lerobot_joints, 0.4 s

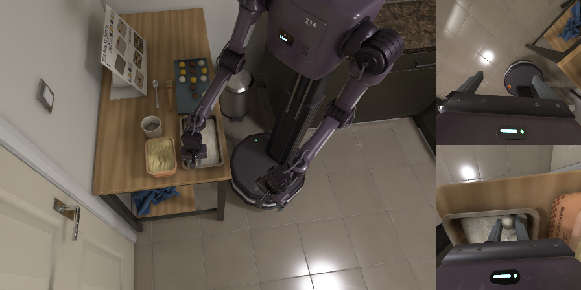R joints 18 0 -18 53 -17 -70 -21, 500 -119 819, 0 0 -100, 81 -59 0, 27. L joints -5 -1 6 97 -18 -92 11, 423 241 925, 0 0 -100, 0 -100 0, 110. Torso joints 945. Base. Camera 824 370 2014, -34 -35 -87, -73 68 1
{"right_j1.pos": 18.4, "right_j2.pos": 0.4, "right_j3.pos": -17.7, "right_j4.pos": 53.4, "right_j5.pos": -17.1, "right_j6.pos": -69.9, "right_j7.pos": -21.2, "right_grip.pos": 25, "left_j1.pos": -5.1, "left_j2.pos": -0.9, "left_j3.pos": 6.4, "left_j4.pos": 96.9, "left_j5.pos": -17.7, "left_j6.pos": -91.8, "left_j7.pos": 11.4, "left_grip.pos": 100, "t1.pos": 944.7, "forward.pos": 0.0, "left.pos": 0.0, "turn_left.pos": 0.0}

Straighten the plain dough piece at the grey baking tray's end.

{"right_j1.pos": 18.5, "right_j2.pos": 0.4, "right_j3.pos": -17.7, "right_j4.pos": 53.3, "right_j5.pos": -17.1, "right_j6.pos": -70.0, "right_j7.pos": -21.2, "right_grip.pos": 22, "left_j1.pos": -5.1, "left_j2.pos": -1.0, "left_j3.pos": 6.4, "left_j4.pos": 96.9, "left_j5.pos": -17.7, "left_j6.pos": -91.8, "left_j7.pos": 11.4, "left_grip.pos": 100, "t1.pos": 944.7, "forward.pos": 0.0, "left.pos": 0.0, "turn_left.pos": 0.0}
